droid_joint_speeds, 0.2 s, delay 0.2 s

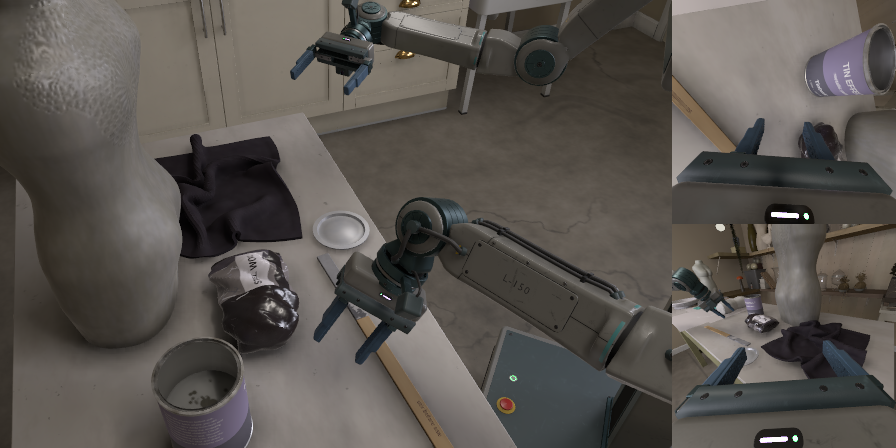R joints 36 -7 59 74 -82 96, 707 37 171, 9 98 -18, 100 -9 0, 110. L joints -18 55 117 20 -76 -49, 441 542 88, 39 39 -83, 86 16 48, 55. Torso joints 916. Camera 247 1005 756, 30 -68 -67, -91 -41 1

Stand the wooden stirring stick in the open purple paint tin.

[0.00, 0.00, 0.00, 0.00, 0.00, 0.00, 0.00, -0.13, 0.28, -0.08, 0.91, 0.40, 0.51, 0.50, 0.000]
